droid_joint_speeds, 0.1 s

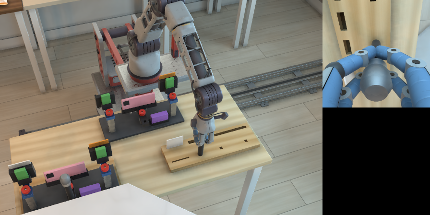R joints -5 29 97 0 54 9, 882 47 117, 0 -1 -100, 100 -6 0, 0, tips 19 -6 147, 18 5 146, -18 6 147, -18 -5 147. Torso joints 272. Base. Camera 1684 -419 1311, -63 23 -74, 35 94 0

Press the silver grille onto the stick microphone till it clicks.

[0.00, 0.01, 0.00, 0.00, -0.01, 0.00, 1.00, 0.000, 0.000, 0.000, 0.000, 0.010, 0.006, 0.000, 0.010, 0.007, 0.000, -0.011, 0.011, 0.000, 0.000, 0.000, 0.00]
